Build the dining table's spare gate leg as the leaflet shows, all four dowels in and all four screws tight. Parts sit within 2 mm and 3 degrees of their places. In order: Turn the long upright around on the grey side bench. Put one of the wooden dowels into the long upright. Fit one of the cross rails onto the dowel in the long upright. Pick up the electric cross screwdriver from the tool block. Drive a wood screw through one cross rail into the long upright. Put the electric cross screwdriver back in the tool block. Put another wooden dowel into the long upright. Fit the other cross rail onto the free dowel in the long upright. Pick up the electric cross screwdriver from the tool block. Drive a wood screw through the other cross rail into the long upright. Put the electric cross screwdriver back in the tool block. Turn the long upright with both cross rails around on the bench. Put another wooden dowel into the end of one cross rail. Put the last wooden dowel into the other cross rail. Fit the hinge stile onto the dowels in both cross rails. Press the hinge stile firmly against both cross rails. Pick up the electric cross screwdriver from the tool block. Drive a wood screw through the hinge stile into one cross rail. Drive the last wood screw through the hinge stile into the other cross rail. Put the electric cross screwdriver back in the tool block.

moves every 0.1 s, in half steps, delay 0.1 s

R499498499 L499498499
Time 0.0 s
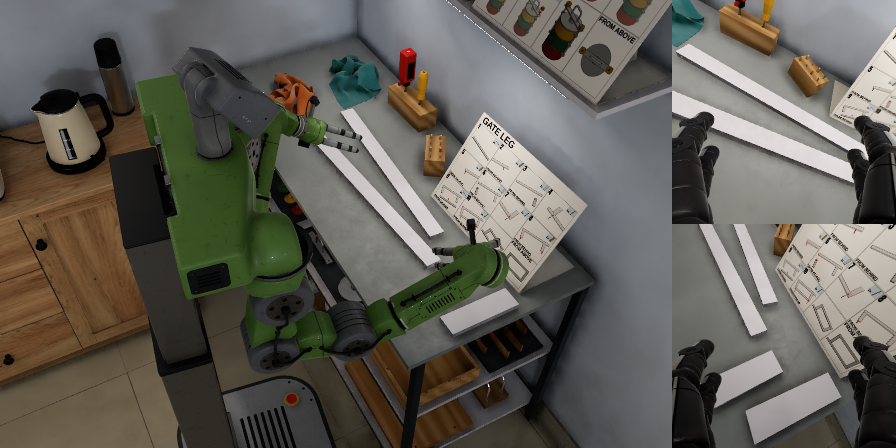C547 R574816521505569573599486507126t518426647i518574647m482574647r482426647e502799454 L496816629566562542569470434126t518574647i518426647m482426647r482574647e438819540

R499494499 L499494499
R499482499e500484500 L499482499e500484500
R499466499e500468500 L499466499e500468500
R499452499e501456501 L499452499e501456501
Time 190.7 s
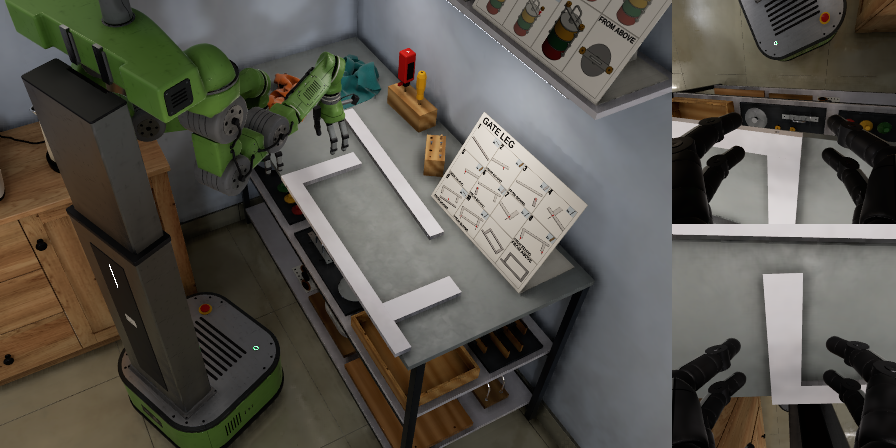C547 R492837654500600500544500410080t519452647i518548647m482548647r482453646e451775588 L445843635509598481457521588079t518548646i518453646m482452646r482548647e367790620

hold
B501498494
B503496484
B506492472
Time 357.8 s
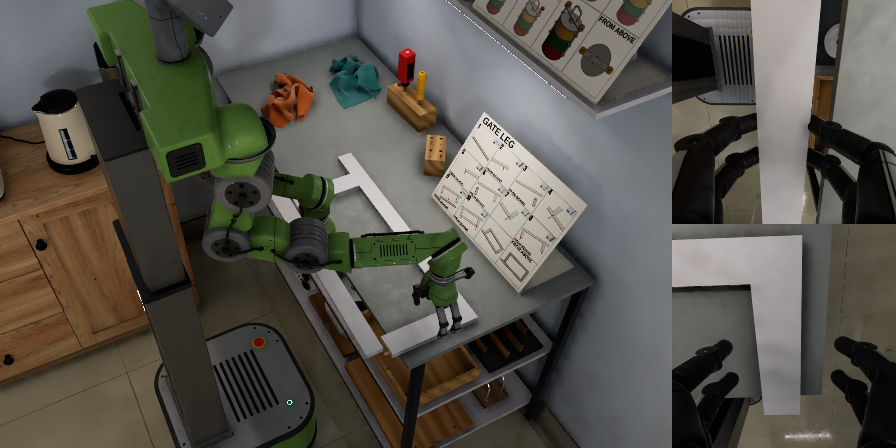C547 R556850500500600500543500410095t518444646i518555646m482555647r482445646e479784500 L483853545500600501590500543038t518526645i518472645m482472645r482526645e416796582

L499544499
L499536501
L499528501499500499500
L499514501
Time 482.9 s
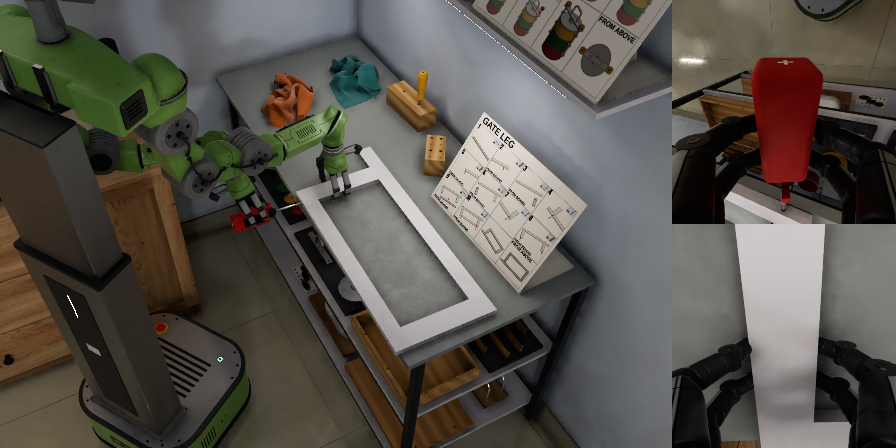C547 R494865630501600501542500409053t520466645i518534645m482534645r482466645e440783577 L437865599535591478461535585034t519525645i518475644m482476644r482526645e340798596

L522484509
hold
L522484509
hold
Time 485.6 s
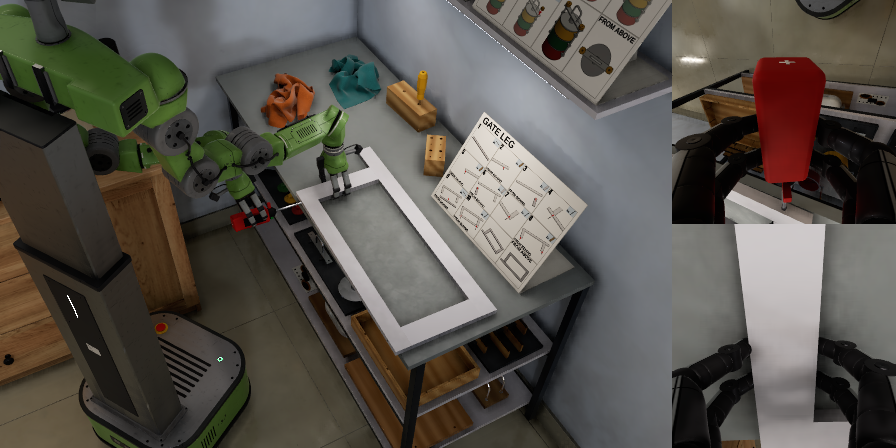C547 R494865630501600500543500410053t519466645i518534645m482534645r482466645e441782578 L437865600536591478462536585034t519526645i518475643m482477643r482527645e340798595

R496500498 L493496498
R497498500 L486498494
L479498489
L475496488
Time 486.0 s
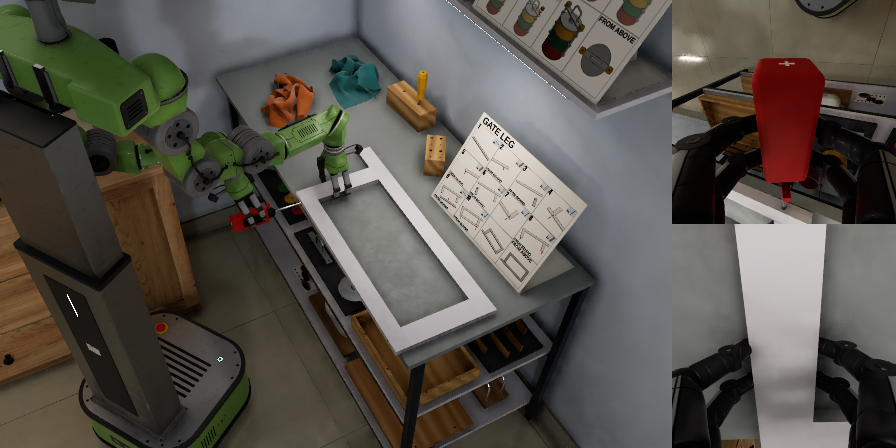C547 R494865630500600500543500410053t519466645i518534645m482534645r482466645e441782578 L435865599536591479462534586034t519526645i518475644m482476643r482527645e337799594

L476498489
R499498499t499539484i500446473m500447473r500553473 L482500492
Rt500514497i500479496m500479496r500521496 L489498497
Rt500499500i500500501m500500501r500500501
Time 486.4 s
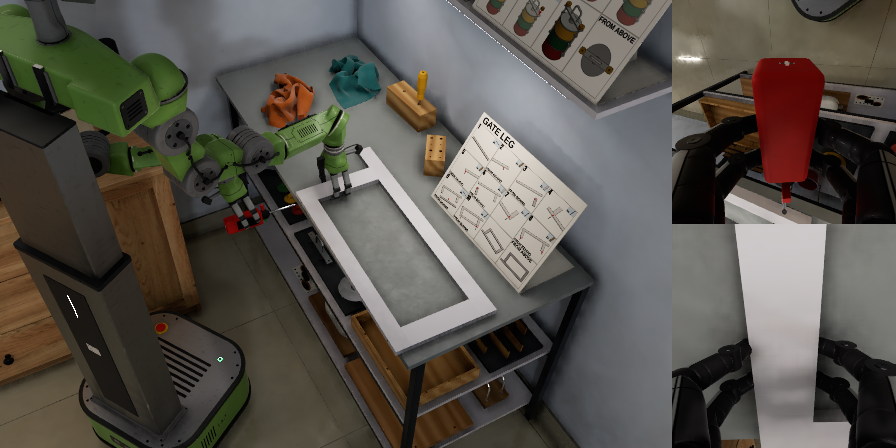C547 R494865630500600500543500410053t519466645i518535645m482534645r482466645e441782578 L431866597536591480462534586034t519526645i518475644m482476643r482527645e333799594

Rt500499500i500501500m500501500r500499500
Rt500499500i500501500m500501500r500499500
Rt500499500i500501500m500501500r500499500
Rt500495500i500505500m500505500r500495500
Rt500489500i500511500m500511500r500489500
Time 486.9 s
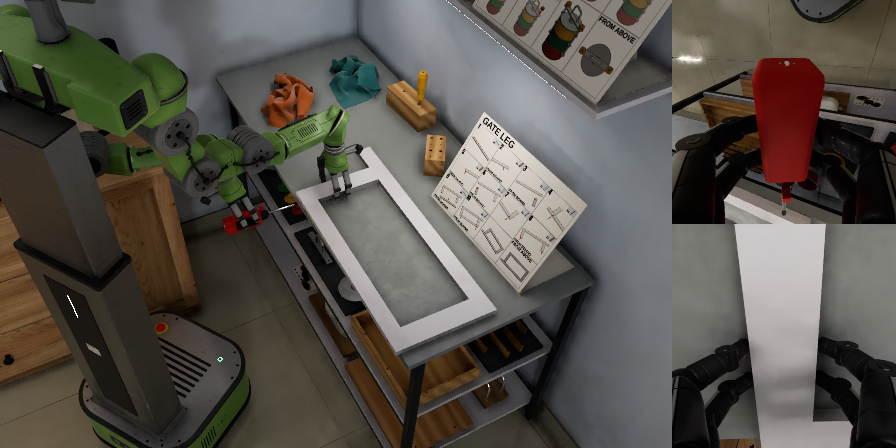C547 R494865630500600500543500410060t519462646i518538646m482538646r482462646e441782578 L431865597536591480462534586034t519526645i518475644m482476643r482527645e333799594

Rt500490501i500513500m500513500r500487500
Rt500495501i500512500m500512500r500489500
Ri500508500m500508500r500493500
Rr500500501
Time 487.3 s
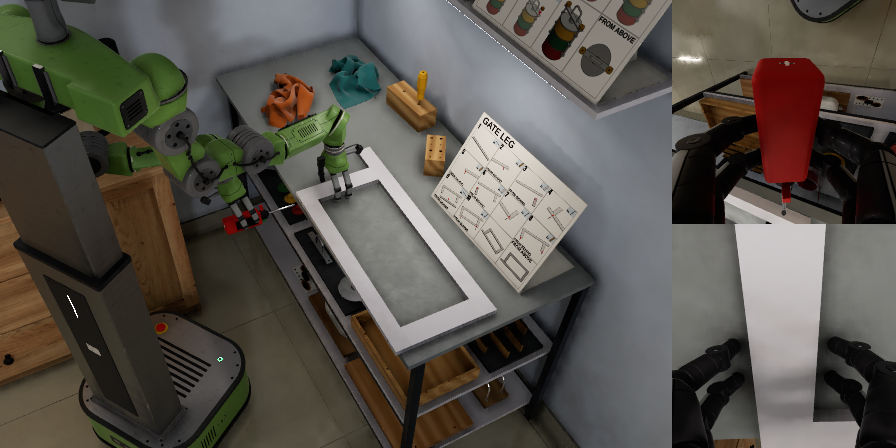C547 R494865630500600500543500410081t519453647i518550646m482550646r482450646e441782578 L431865597536591480462534586034t519526645i518475644m482476643r482527645e333799594

Rr500503500
Ri500500501m500500501r500504500
Ri500496501m500496501r500505500
Ri500495501m500495501
Ri500495500m500495500r500501500
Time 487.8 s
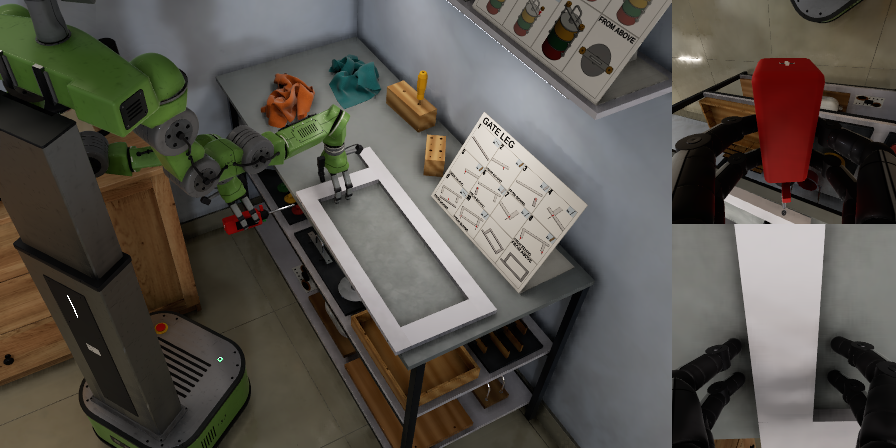C547 R494865630500600500543500410082t519453647i518551647m482551647r482453646e441782578 L431865597536591480462534586034t519526645i518475644m482476643r482527645e333799594

R497496500i500495500m500495500 L499492499
R496478501i500495500m500495500 L496474498
R497454500i500498500m500498500 L494450497
R497428500e495484494 L492426497e497490500
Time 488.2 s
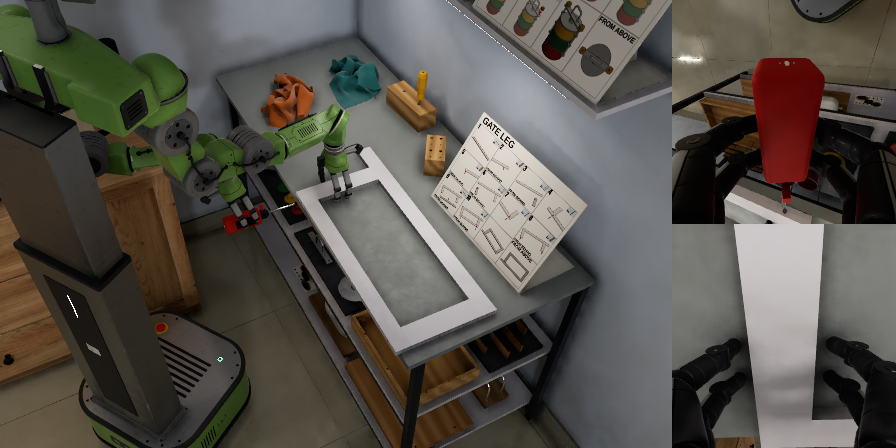C547 R494862630500600500543500410077t519453647i518546647m482546647r482453646e440781577 L431862597536591480462534586034t519526645i518475644m482476643r482527645e333798593

R496412498t499497500i500504500m500504500r500496500e497492497 L492408497e497476500
R492404497t499494500i500507500m500507500r500494500 L490400495
R483406494r500494500 L492402497
R472412488 L492418497
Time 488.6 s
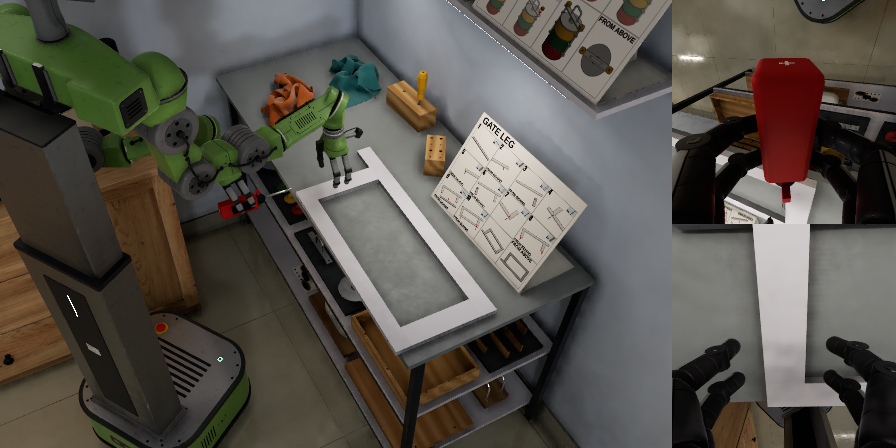C547 R493844630500600501543501410086t518449647i518550647m482550647r482449647e438778575 L430844596536591480462534586034t519526645i518475644m482476643r482527645e331793593

R464420485 L494434497
R462436483 L496462498
R467452485 L497484500
R481472491
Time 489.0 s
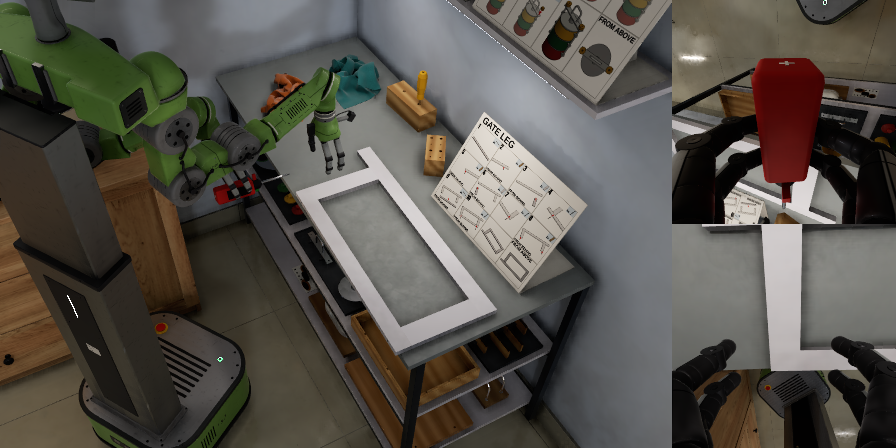C547 R487831627501600501543501410090t518447647i518553647m482553647r482447646e433774571 L429833596536591480462534586034t519526645i518475644m482476643r482527645e332790593

hold
R497498500
hold
hold
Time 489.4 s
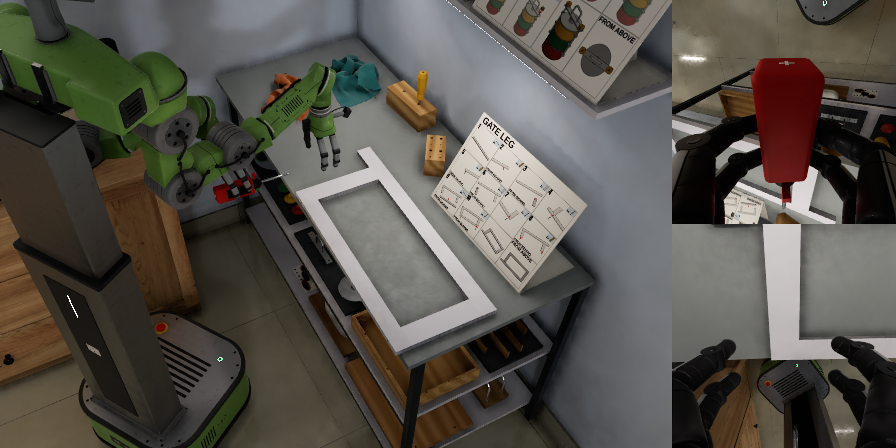C547 R485828626500600500543500410090t518447647i518553647m482553647r482447646e432773570 L429833596536591480462534586034t519526645i518475644m482476643r482527645e332790593

B502499495
B507496485
B512493473
B517489462
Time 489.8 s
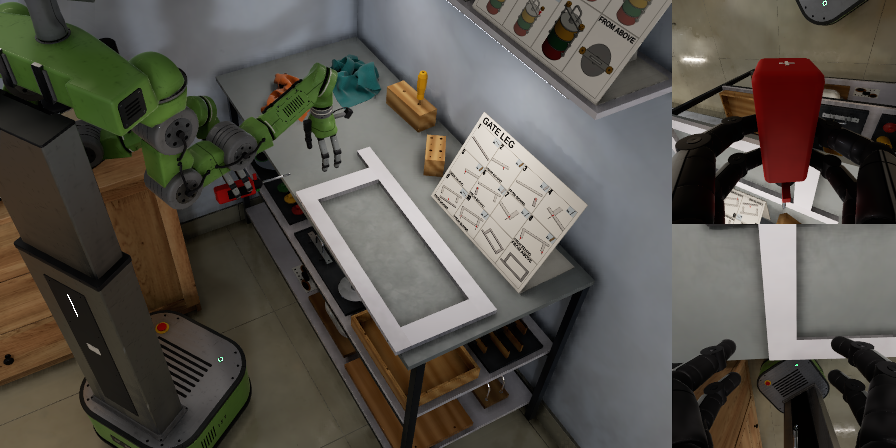C547 R488827623500600500540500408090t518447647i518553647m482553647r482447646e435772569 L431832594536591479464534587034t519526645i518475644m482476643r482527645e336790595

B522486452
B526484444
B529482436
B532480429
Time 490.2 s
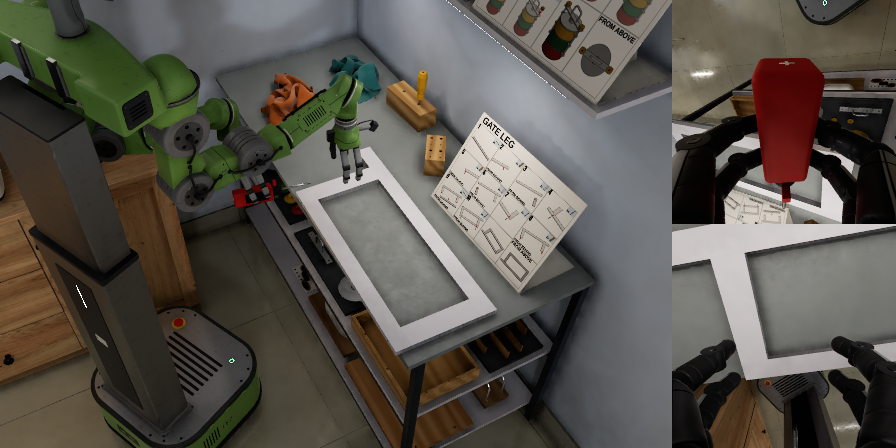C547 R508828608500600500527500404090t518447647i518553647m482553647r482447646e449772561 L448833588532591474477534591034t519526645i518475644m482476643r482527645e355790602

R497498497 B534478424
B535476420
B535476418
B536476417
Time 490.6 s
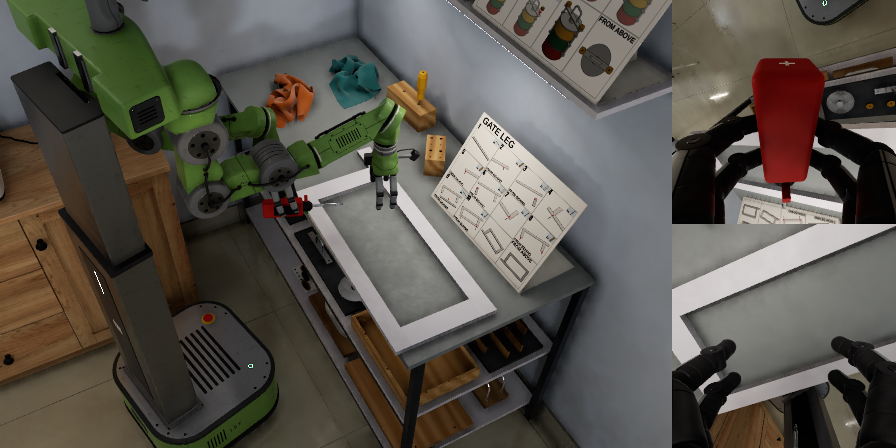C547 R530827583500600500507500400090t518447647i518553647m482553647r482447646e461772550 L467833575526591468495534594034t519526645i518475644m482476643r482527645e375790607

B536476419
B535477422
B532479427
B530480432
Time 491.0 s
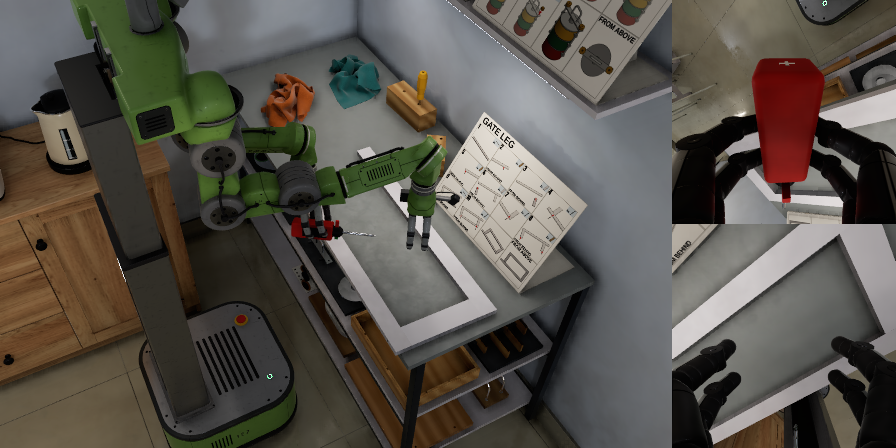C547 R552828542500600500481500402090t518447647i518553647m482553647r482447646e476772526 L488833551517591462520534592034t519526645i518475644m482476643r482527645e411790606

B527482440
B523485448
B519489457
B515491467
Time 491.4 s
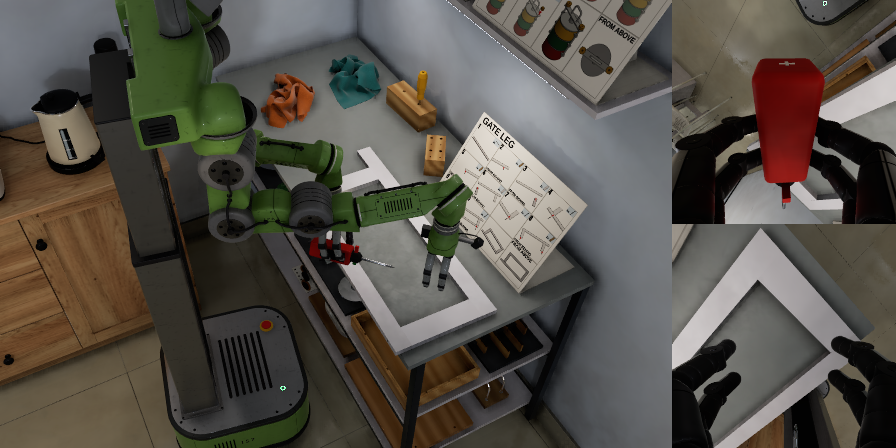C547 R559828514500600501465501406090t518447647i518553647m482553647r482447646e482772512 L498833533510591460535534587034t519526645i518475644m482476643r482527645e430790601

B510494478
B504497490
hold
hold
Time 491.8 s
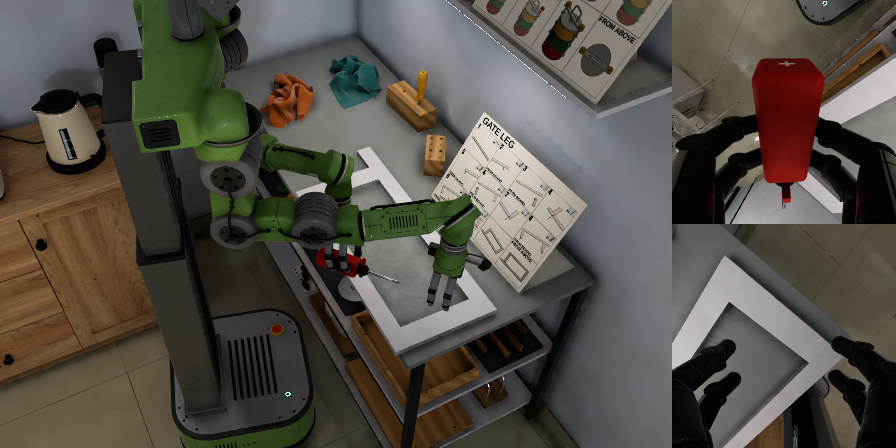C547 R561828504500600501460500408090t518447647i518553647m482553647r482447646e483772508 L501833527508591460540534585034t519526645i518475644m482476643r482527645e435790599

hold
hold
hold
hold
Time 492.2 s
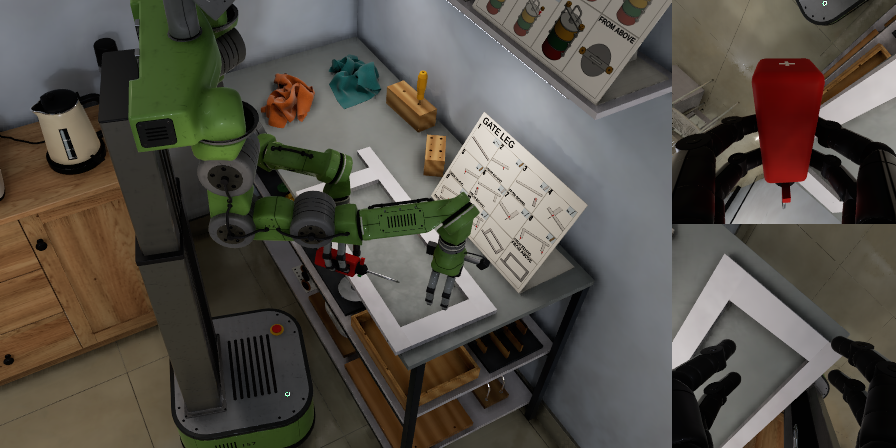C547 R560827505500600500460500408090t518447647i518553647m482553647r482447646e483772508 L500833527509591460540534585034t519526645i518475644m482476643r482527645e435790599

hold
hold
L521492513496488501500
L550490524491474505500
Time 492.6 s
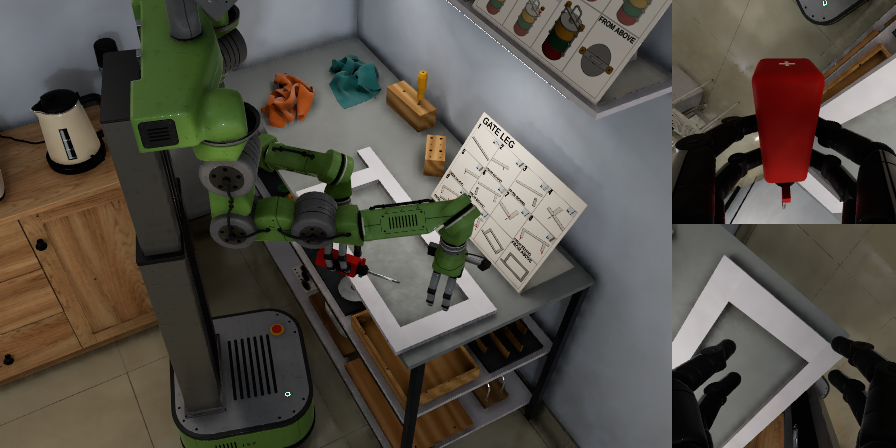C547 R560828505500600500460500408090t518447647i518553647m482553647r482447646e483772508 L501833527509591459539534585034t519526645i518475644m482476643r482527645e435790599

L578486537487462507500
L595484543483454508500
L604482547483450508500m499556455r499440454
L603482552481448509500
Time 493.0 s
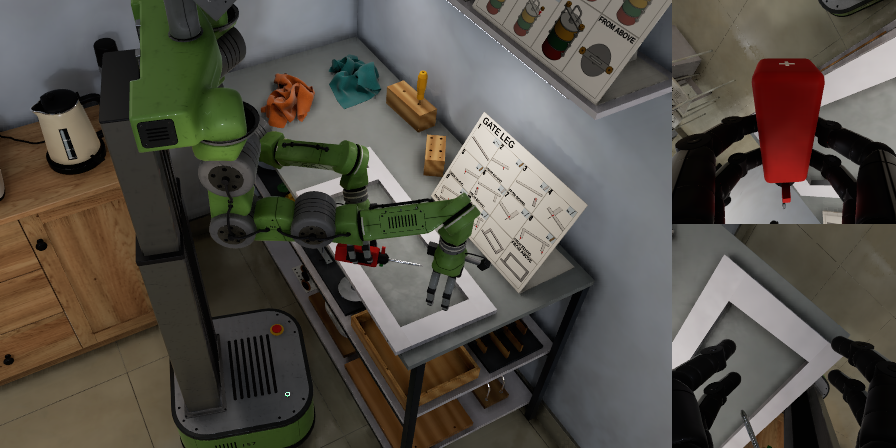C547 R560828505500600500460500408090t518447647i518553647m482553647r482447646e483772508 L519830535516587454511545589034t519526645i518475644m482476643r482527645e442789598

L596480561481446509500
L587480572480446508500
L573480585481448506500
L563482597480450505500
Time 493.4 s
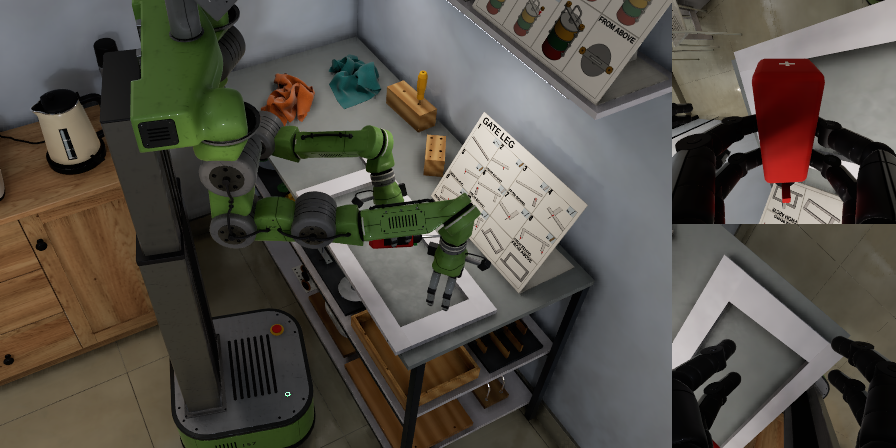C547 R560828505500600500460500408090t518447647i518553647m482553647r482447646e483772508 L539827548528582450475556579034t519526645i518475644m482476643r482527645e448788601

L557480602479450506500
L554482605479450506500
L550482606477450505500
L543484610477450505500
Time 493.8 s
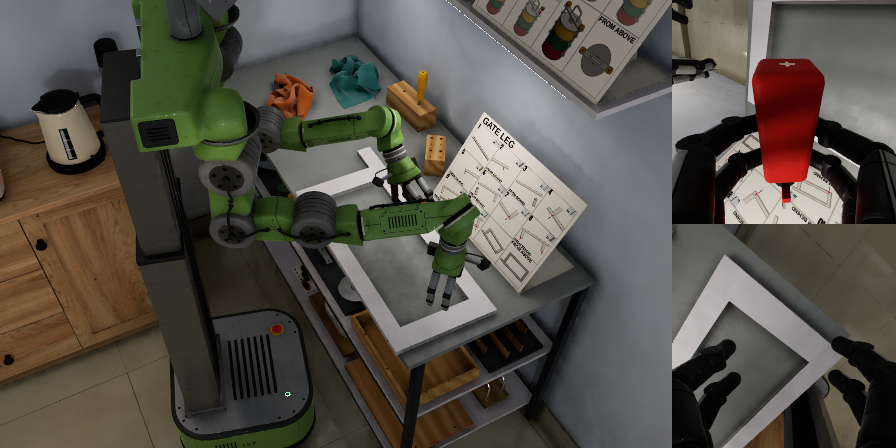C547 R560828505500600500460500408090t518447647i518553647m482553647r482447646e483772508 L552824569542576451448565556034t519526645i518475644m482477643r482527645e449788606

L534482613477450505500
L529480616477450502500
L521482617476452501500
L519482617474452502500
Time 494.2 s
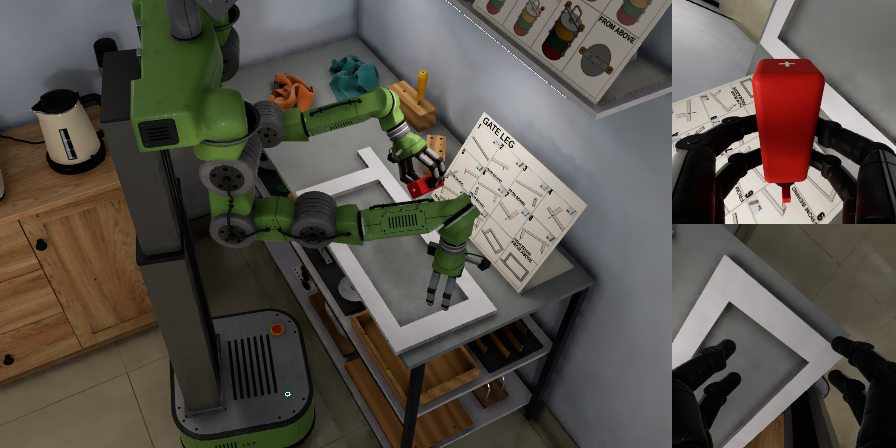C547 R560828505500600500460500408090t518447647i518553647m482553647r482447646e483772508 L560820593557569455432570522034t519526645i518475644m482477643r482527645e448788611

L517482618474452502500
L514480618476452501500
L507480619475452499500
L500478617472452496500
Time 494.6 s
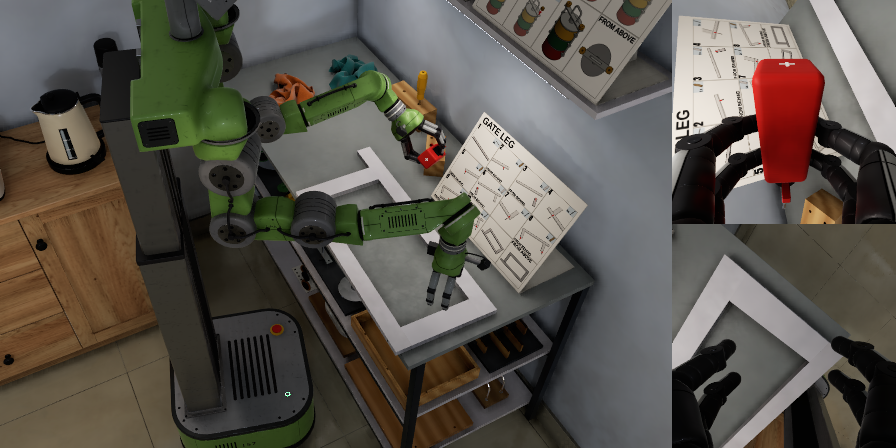C547 R560828505500600500460500408090t518447647i518553647m482553647r482447646e483772508 L564817618570562465430569484034t519526645i518475644m482477643r482527645e447787616

L495478617472452496500
L492476617470452495500
L489476617470452495500
L485476616472452493500
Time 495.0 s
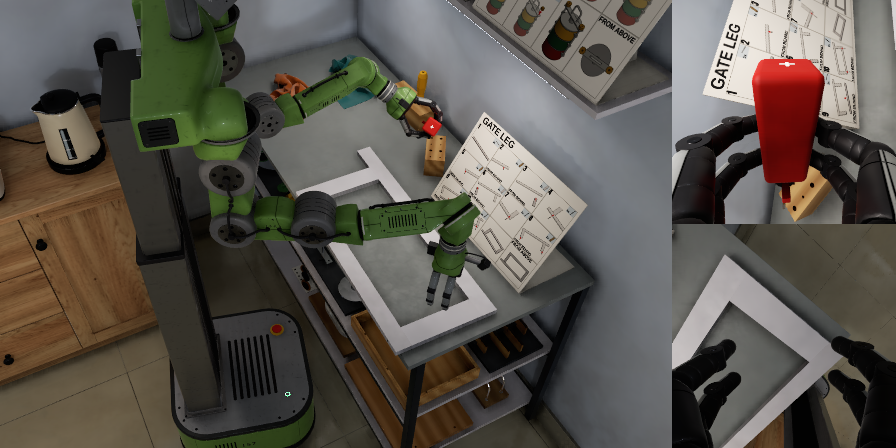C547 R560828505500600500460500408090t518447647i518553647m482553647r482447646e483772508 L564813641580555476441565452034t519526645i518475644m482476643r482527645e446787619

L482476613471452492500
L476476610471454489500
L472476608471454486500
L468476606471454486500
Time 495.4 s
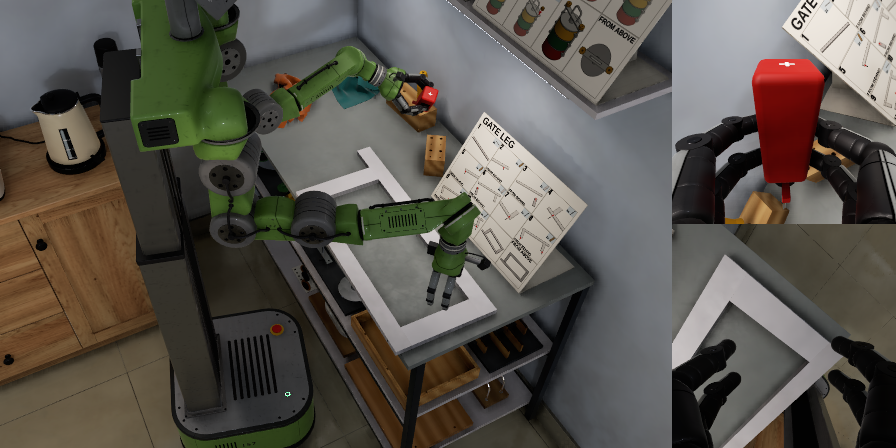C547 R560828505500600500460500408090t518447647i518553647m482553647r482447646e483772508 L560807668589546496470552420034t519526645i518475644m482476643r482527645e443787623

L465478604469452485500
L463480601471454483500
L457484598471454481500
L454484595474454478500
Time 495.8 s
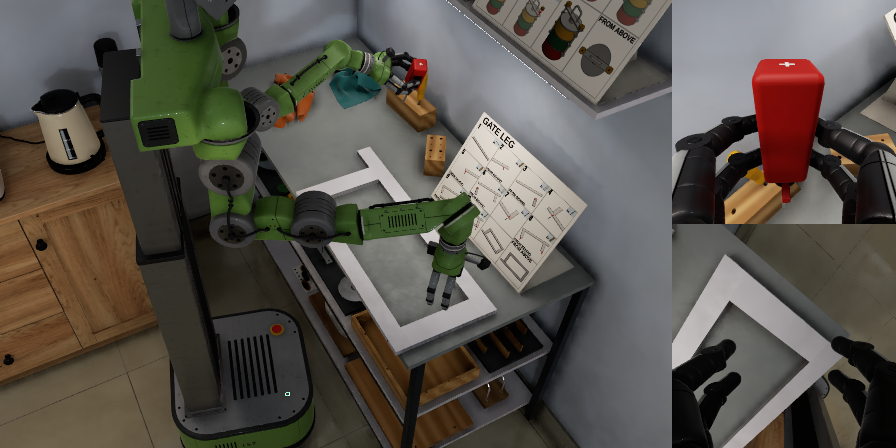C547 R560828505500600500460500408090t518447647i518553647m482553647r482447646e483772508 L553804691592537516504533406034t519526645i518475644m482476643r482527645e441787626

L450488590474454478500
L452490586475456477500
L466496581477462478500
L488506575481468482500
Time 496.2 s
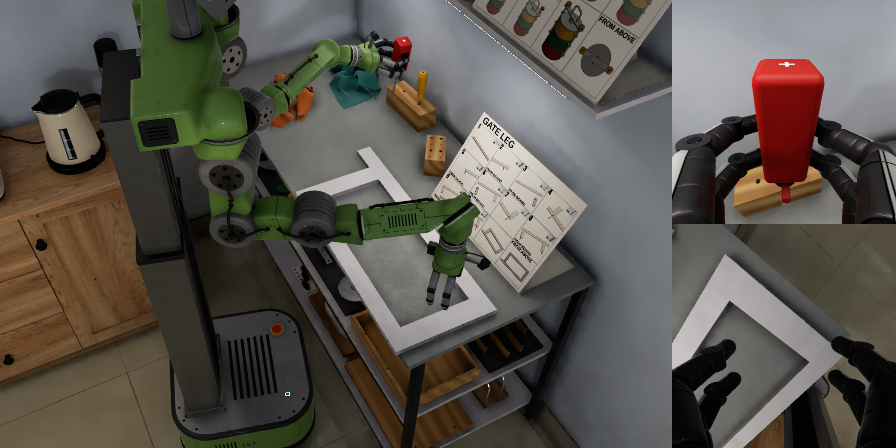C547 R560827505500600500460500408090t518447647i518553647m482553647r482447646e483772508 L544802708589528537534514407034t519526645i518475644m482476643r482527645e439788626

L519516562489478488500
L544526550495488494500
L551528537
L549526526
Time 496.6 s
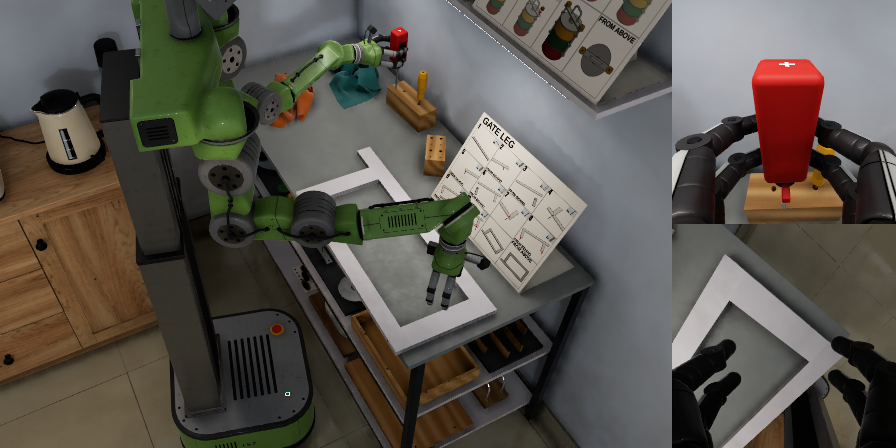C547 R560827505500600500460500408090t518447647i518553647m482553647r482447646e483772508 L546805723584524548549501413034t519526645i518475644m482476643r482527645e445787633

L538520517
L527510508
L514502500i499557455m499556455r499440454
L504498496i499557455m499556455r499440454
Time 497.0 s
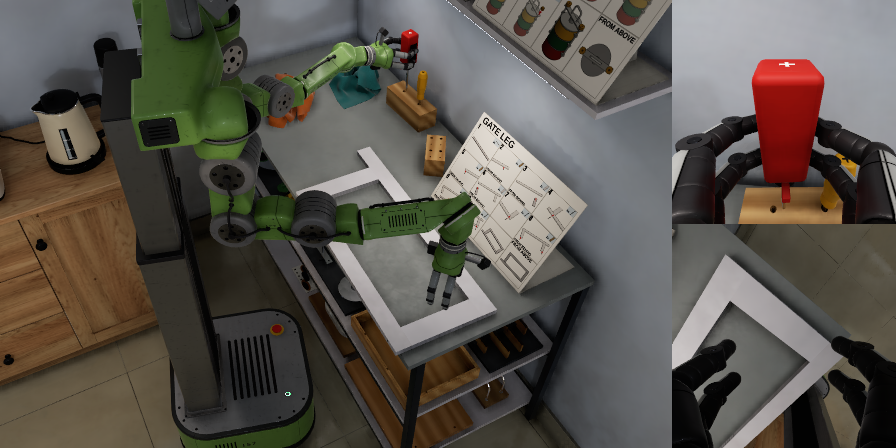C547 R560828505500600500460500408090t518447647i518553647m482553647r482447646e483772508 L555811729584524548550501413034t519526645i518475644m482476643r482527645e451787640

Li499557455m499556455r499440454
Li499557455m499556455r499440454
Li499557455m499556455r499440454
Li499557455m499556455r499440454
L499494496i499557455m499556455r499440454
L497494494i499557455m499556455r499440454
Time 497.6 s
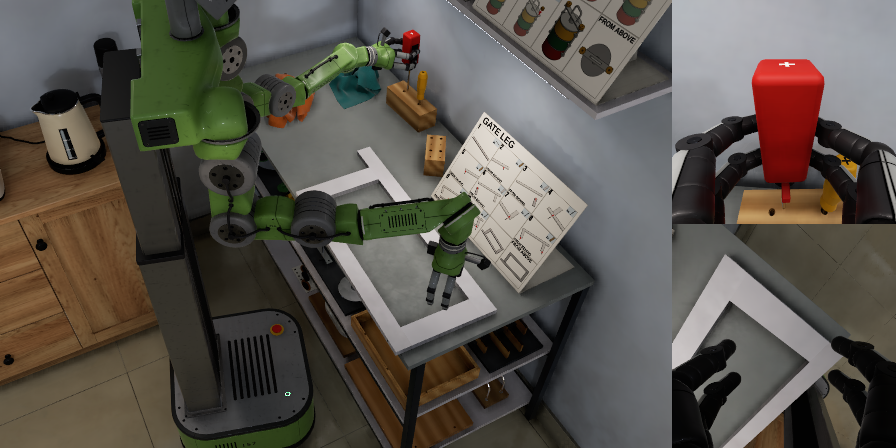C547 R560827505500600500460500408090t518447647i518553647m482553647r482447646e483772508 L556811728584525548550501413034t519526645i518475644m482476643r482527645e452787640

Li499557455m499556455r499440454
Li499557455m499556455r499440454
Li499557455m499556455r499440454
Li499557455m499556455r499440454
L496496501i499557455m499556455r499440454
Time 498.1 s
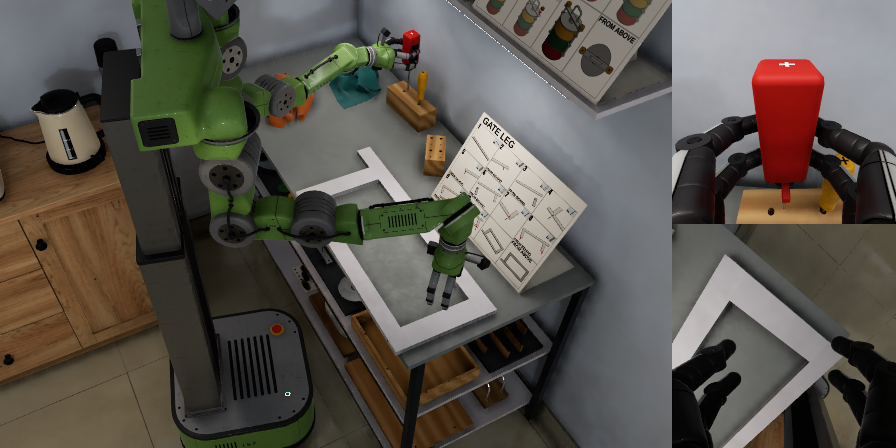C547 R560827505500600500460500408090t518447647i518553647m482553647r482447646e483772508 L555811728584525548550501413034t519526645i518475644m482476643r482527645e452787640

L491498508501498499500i499557455m499556455r499440454
L487502515501496499500i499557455m499556455r499440454
L484504518501496499500i499557455m499556455r499440454
L485502514500496497500i499557455m499556455r499440454
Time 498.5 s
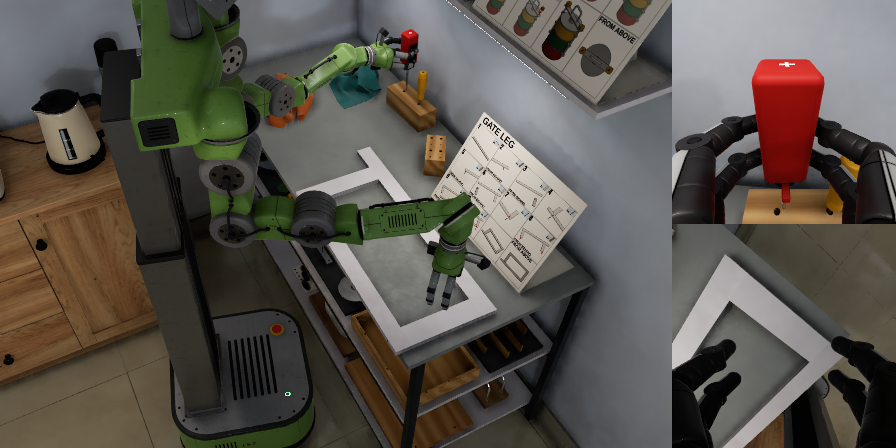C547 R560827505500600500460500408090t518447647i518553647m482553647r482447646e483772508 L554812730583524550551502414034t519526645i518475644m482476643r482527645e452787640

L493502507i499557455m499556455r499440454
L497508500i499557455m499556455r499440454
L497512497i499557455m499556455r499440454
L497516497i499557455m499556455r498440454
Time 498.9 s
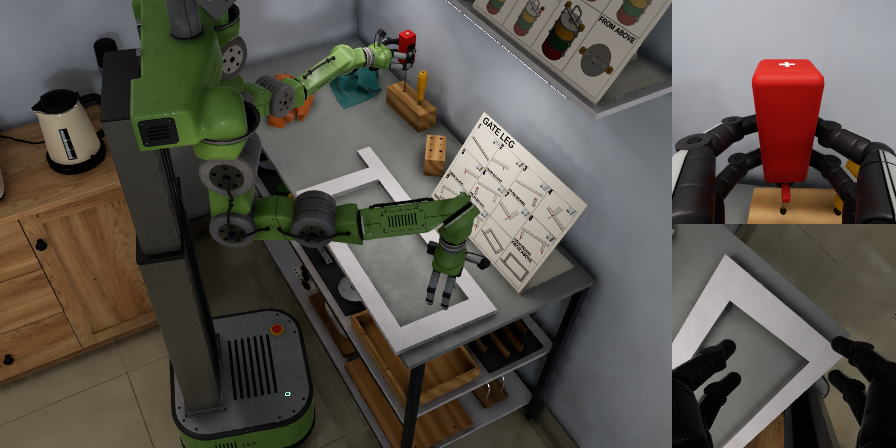C547 R560827505500600500460500408090t518447647i518553647m482553647r482447646e483772508 L553814732583523551552501415034t519526645i518475644m482476643r482527645e452789641

L497522497i499557455m499556455r498440455
L497526497i498557455m499556455r498440455
L497534497i498557455m499556455r498440455
L497548497i498557455m498556455r498440455
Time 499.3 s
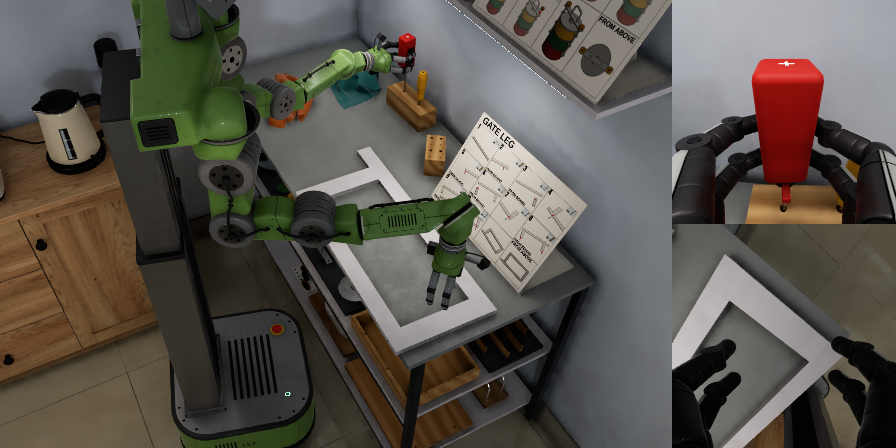C547 R560827505500600500460500408090t518447647i518553647m482553647r482447646e483772508 L553816732583522551552501415034t519526645i518475644m482476643r482527645e452791641

L499564496i498557455m498556456r498440455
L499574496i500557456m500556457r500440454
L503528503
L496516498
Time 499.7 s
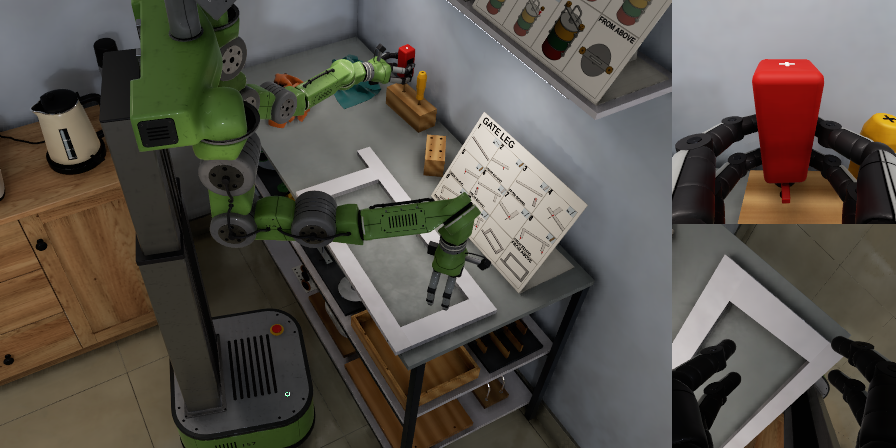C547 R561828505500600500460500408090t518447647i518553647m482553647r482447646e483773508 L553828732583524551552501415034t519526645i518475644m482476643r482527645e453794642

L493502496501500499500
L496498496
hold
hold
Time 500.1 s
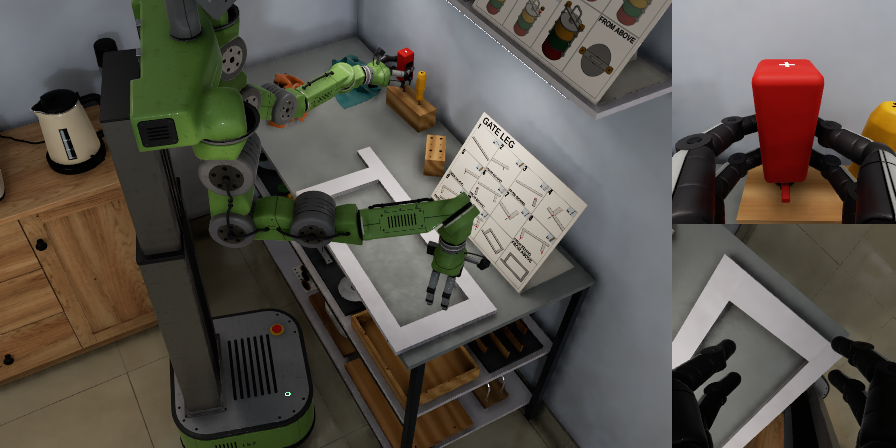C547 R560827505500600500460500408090t518447647i518553647m482553647r482447646e483772508 L553829732583523551552501415034t519526645i518475644m482476643r482527645e453796643

hold
L497498497
Lt500471488i500538482m500538482r500460481
Lt500497500i500505500m500505500r500495500
